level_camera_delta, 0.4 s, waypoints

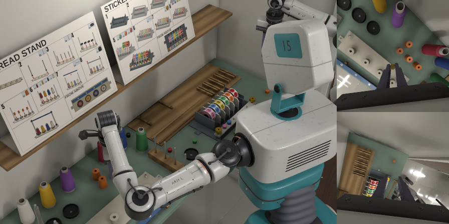R 404 1141 1662, 0 100 0, 88 0 -48, 36. L -225 1279 1128, -1 100 0, -15 0 99, 16. Base. Camera 1382, -1 66 75, 100 2 0

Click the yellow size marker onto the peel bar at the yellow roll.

R500500500 L610432584500487499484
